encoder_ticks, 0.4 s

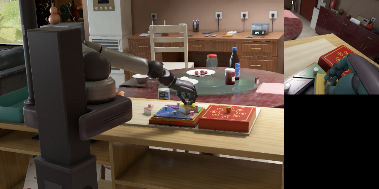R joints -56 85 -71 103 115 23 -8, 636 -18 96, 35 4 -94, 60 -78 19, 5, tips 14 34 124, 24 53 125, 6 55 125, -11 42 56, -22 41 51. Torso joints 757. Base. Camera -996 -1001 639, 77 58 -26, 59 -80 -5
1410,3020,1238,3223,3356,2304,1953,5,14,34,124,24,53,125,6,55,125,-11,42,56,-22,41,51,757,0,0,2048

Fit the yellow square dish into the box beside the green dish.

1411,3037,1244,3218,3378,2304,1946,0,16,44,121,22,46,123,5,51,123,-11,43,56,-21,41,51,757,0,0,2048
